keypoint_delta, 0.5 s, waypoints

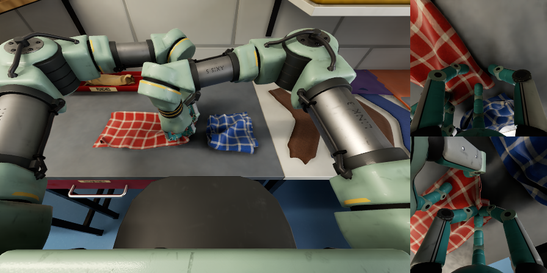R -81 402 332, 2 96 27, 33 25 -91, 2, tips 0 -10 143, 7 4 143, -8 4 142. L -73 410 422, 0 100 -1, 17 1 99, 41, tips 0 29 147, 25 -14 146, -25 -14 146. Base. Head 0 52. Camera 1207, 0 79 62, 100 0 0

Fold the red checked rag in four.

R500500500495496514505504486t500519489i475485479m525486480 L500507500t500501500i500500500m499500501 B500501500
